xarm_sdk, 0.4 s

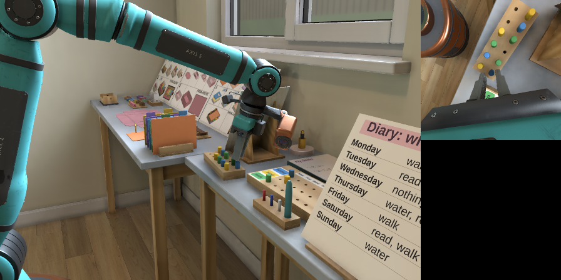R 671 -210 69, -12 25 -96, 91 41 0, 21. Camera -9 -943 404, 60 75 -28, 78 -62 -2
arm.set_servo_cartesian([671.4, -209.9, 68.8, -179.9, -16.1, 114.5])
arm.set_gripper_position(165)

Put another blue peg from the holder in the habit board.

arm.set_servo_cartesian([671.4, -208.3, 47.5, -179.9, -16.1, 114.5])
